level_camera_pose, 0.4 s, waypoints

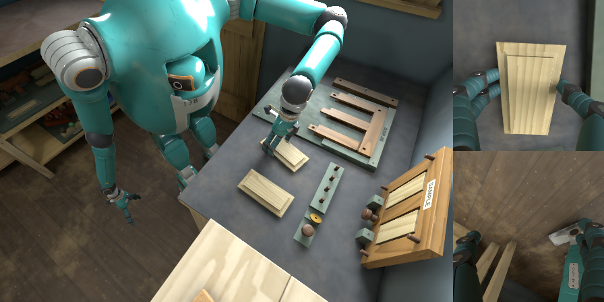R -497 1104 366, 20 97 -13, -13 16 98, 126, tips 0 -75 146, 12 74 147, -12 74 147. L 171 595 421, 0 100 0, 77 0 64, 72, tips 0 45 145, 12 -44 147, -12 -43 147. Base. Camera 1461, -1 83 55, 100 1 0
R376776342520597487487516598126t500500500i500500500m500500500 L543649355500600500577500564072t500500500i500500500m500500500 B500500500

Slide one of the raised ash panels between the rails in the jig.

R376776341 L543643355500600500577500564057t500467493i500527495m500527495
